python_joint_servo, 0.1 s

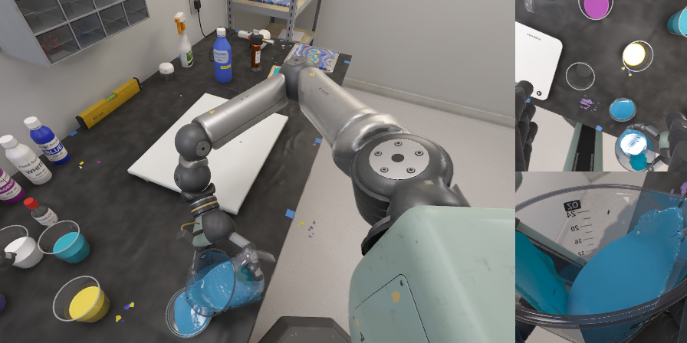R joints 66 77 -80 121 -62 48 150, 299 -190 88, -43 78 -46, 81 11 -57, 90, tips 0 -55 145, 23 54 147, 0 52 146, -23 50 146. L joints 139 -13 -128 61 -74 64 -113, 558 -56 324, 0 0 -100, 0 -100 0, 126, tips 0 76 145, 23 -74 147, 0 -74 147, -23 -74 147. Torso joints 647. Camera 274 -22 627, -3 -65 -76, -100 -2 5
right.servo_j([1.145, 1.351, -1.404, 2.116, -1.080, 0.841, 2.626])
right.gripper.move(0.090)
right.move_thumb(0.000, -0.055, 0.145)
right.move_index(0.023, 0.054, 0.147)
right.move_middle(0.000, 0.052, 0.146)
right.move_ring(-0.023, 0.050, 0.146)
left.servo_j([2.418, -0.233, -2.236, 1.061, -1.288, 1.124, -1.980])
left.gripper.move(0.126)
left.move_thumb(0.000, 0.076, 0.145)
left.move_index(0.023, -0.074, 0.147)
left.move_middle(0.000, -0.074, 0.147)
left.move_ring(-0.023, -0.074, 0.147)
torso.move(0.647)

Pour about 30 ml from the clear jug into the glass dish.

right.servo_j([1.140, 1.360, -1.402, 2.121, -1.065, 0.838, 2.609])
right.gripper.move(0.075)
right.move_thumb(0.000, -0.047, 0.146)
right.move_index(0.023, 0.049, 0.147)
right.move_middle(0.000, 0.045, 0.146)
right.move_ring(-0.023, 0.044, 0.146)
left.servo_j([2.418, -0.232, -2.235, 1.062, -1.288, 1.123, -1.980])
